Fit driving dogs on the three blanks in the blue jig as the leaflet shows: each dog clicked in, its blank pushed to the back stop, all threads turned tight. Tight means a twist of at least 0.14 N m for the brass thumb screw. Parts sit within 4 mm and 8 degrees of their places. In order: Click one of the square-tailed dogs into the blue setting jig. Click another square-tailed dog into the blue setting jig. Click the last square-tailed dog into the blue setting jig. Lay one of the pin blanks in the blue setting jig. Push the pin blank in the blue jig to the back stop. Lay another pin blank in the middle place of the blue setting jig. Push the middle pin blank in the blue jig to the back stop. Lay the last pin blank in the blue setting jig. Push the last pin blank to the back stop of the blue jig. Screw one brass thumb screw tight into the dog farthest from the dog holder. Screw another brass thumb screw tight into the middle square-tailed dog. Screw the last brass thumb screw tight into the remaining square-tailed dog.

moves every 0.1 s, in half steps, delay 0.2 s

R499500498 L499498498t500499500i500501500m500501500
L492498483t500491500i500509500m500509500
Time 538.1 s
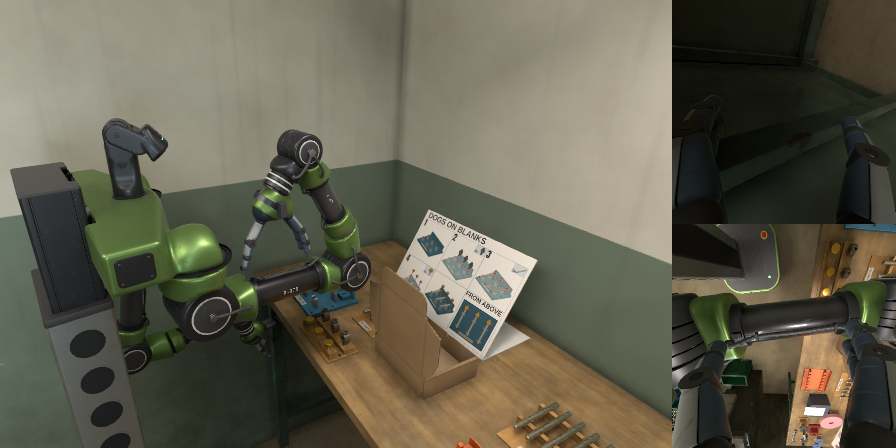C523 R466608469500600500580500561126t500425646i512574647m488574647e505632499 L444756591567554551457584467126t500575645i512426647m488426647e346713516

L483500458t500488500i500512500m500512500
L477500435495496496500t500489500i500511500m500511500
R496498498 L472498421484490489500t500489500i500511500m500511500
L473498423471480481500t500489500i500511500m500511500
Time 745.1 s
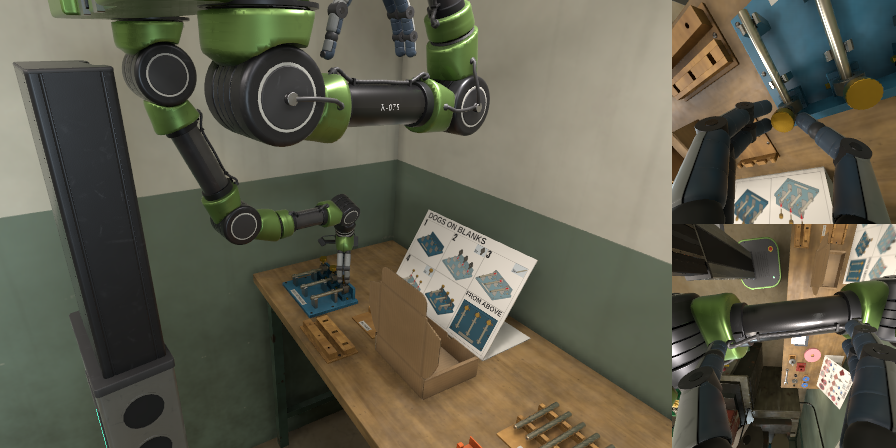C523 R511502426500600500580500560126t500425646i512574647m488574647e550526455 L505675561501597475498525597026t500522645i512479646m488480647e436604506

L495498496501348502500t500501500
L495500496501350502500i500499500
L495500494501350502500m500499499
L496498495500350503500
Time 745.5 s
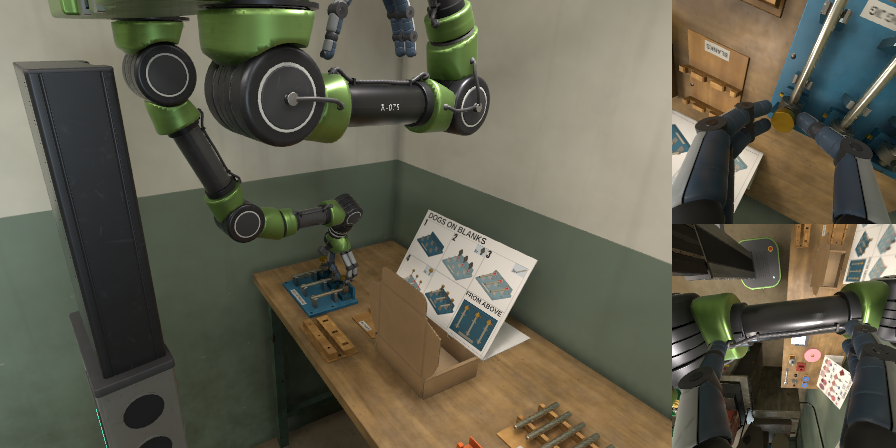C523 R511502426500600500580500560126t500425646i512574647m488574647e550526455 L505675560521597487418525552027t500523645i512479646m488478647e438602508

L496498495500350503500t500501500
L496498495498352501500
L496498495498368501500
L496498495498392501500
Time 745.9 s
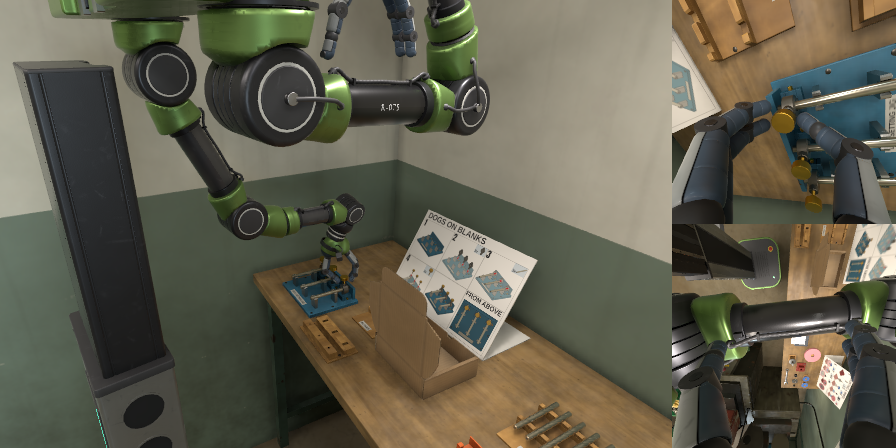C523 R511502426500600500580500560126t500425646i512574647m488574647e550526455 L505675560524597505405525482029t500523645i512478646m488478646e440602509

L496498495498430501500
hold
hold
L499498498
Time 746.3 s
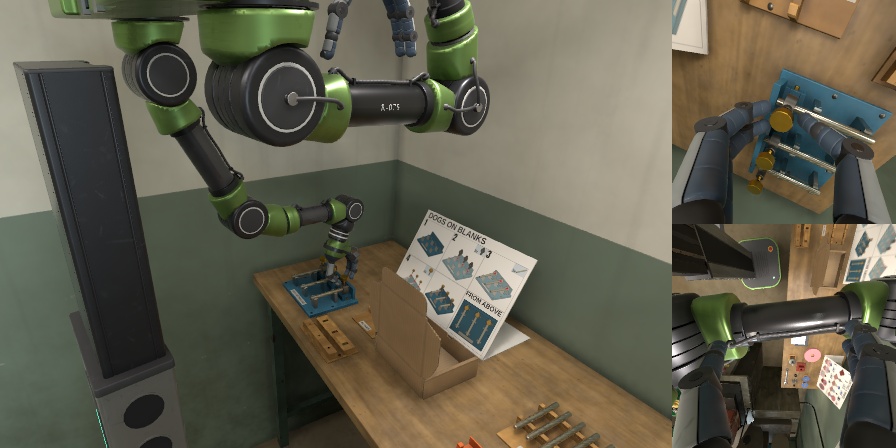C523 R511502426500600500580500560126t500425646i512574647m488574647e550526455 L505675560517597517430524433029t500524645i512478646m488477646e440601510

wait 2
Lt500496500i500505500m500504500
hold
Lt500496500
L499498498500504500500t500496500i500505500m500504500
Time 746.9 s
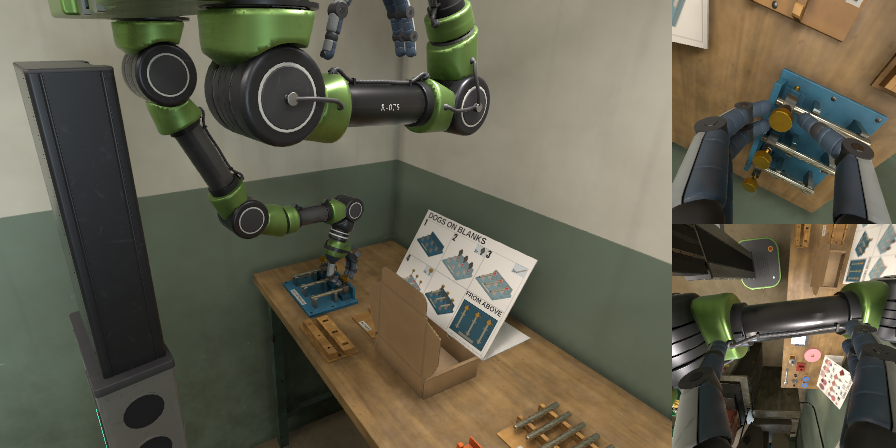C523 R511502426500600500580500560126t500425646i512574647m488574647e550526455 L505675560517597517432524431028t500523645i512478646m488478646e440601510

L497498500500514500500t500496500m500504500
L497498500500532500500t500500501i500501500m500500501
L497500502500570500500t500490496i500508497m500507497
L495500504500608500500t500480490i500516493m500515494
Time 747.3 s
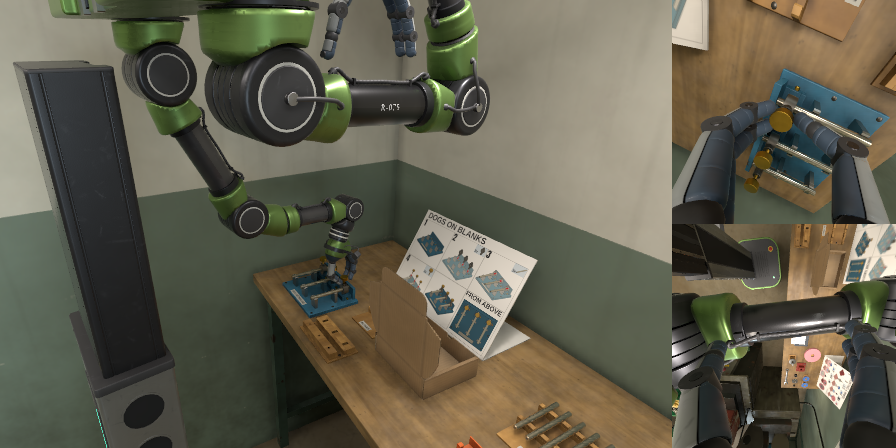C523 R511502426500600500580500560126t500425646i512574647m488574647e550526455 L505675560517597516430524433020t500519645i512483647m488481647e440601510

L496498505500636500500t500476488i500519492m500518492
L498496507502648499500t500478489
L499496506503652500500t500476488i500519492m500519493
L500496507503652500500i500519492
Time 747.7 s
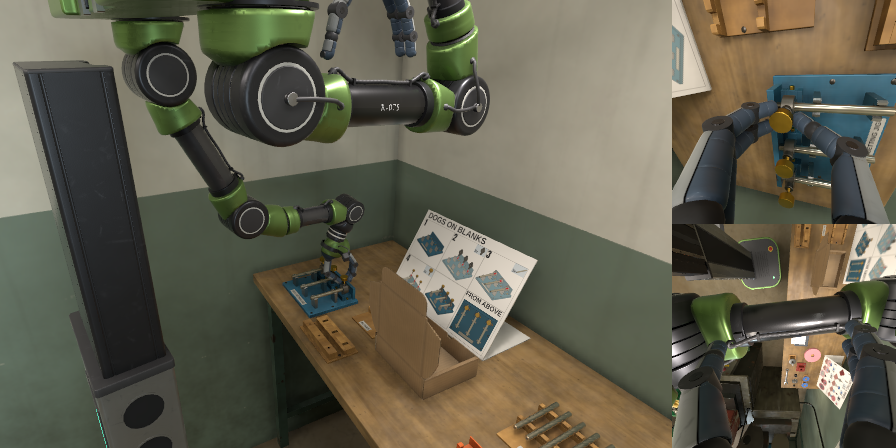C523 R511502426500600500580500560126t500425646i512574647m488574647e550526455 L505675560524597503404524486016t500517644i512485646m488484645e440602510

L502494506503652500500t500475488
L504494505503654500500t500476488
L505496504503654500500
L506496501503650500500
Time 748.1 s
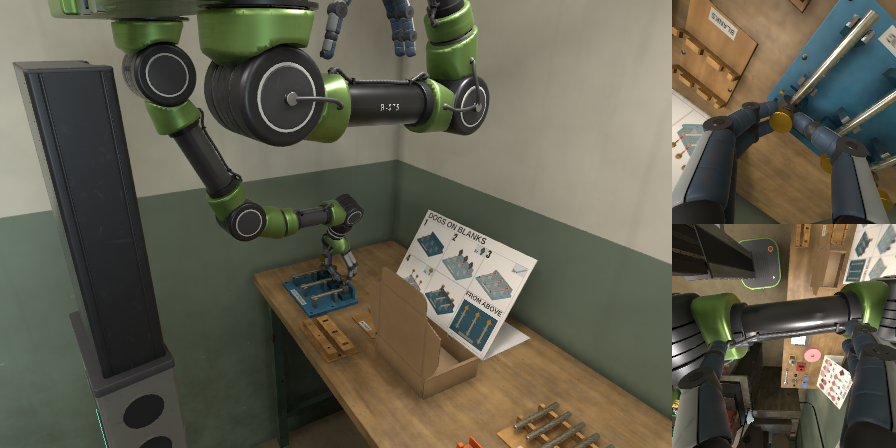C523 R511502426500600500580500560126t500425646i512574647m488574647e550526455 L505675561518597483428525564015t500517644i512485646m488484646e438603508

L506494501504634499500t500477488i500518492m500517493
L502494499504612499500t500477489m500513495
L497494500503574498500t500478489i500520491m500509496
Li500522491m500506498
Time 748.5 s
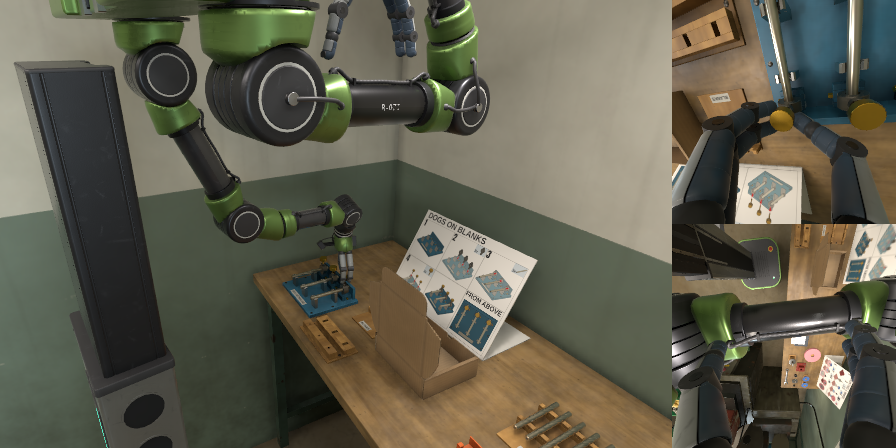C523 R512502427500600500580500560126t500425646i512574647m488574647e550526455 L506675561502597475489525596014t500517644i512483646m488488644e437603507

hold
hold
hold
Lt500479490i500523490m500504499
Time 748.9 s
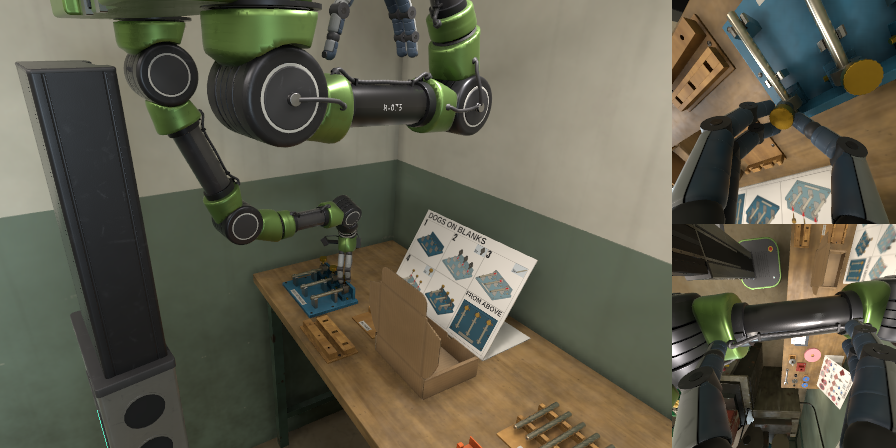C523 R512502426500600500580500560126t500425646i512574647m488574647e550526455 L507675561495597477520524595013t500517644i512482647m488491643e436604506

Lt500489496i500512496m500502500
Lt500501500i500501500m500501500
Lt500502500i500499500m500499500
Lt500503500i500498500m500497500
Lt500503500i500497500m500496500
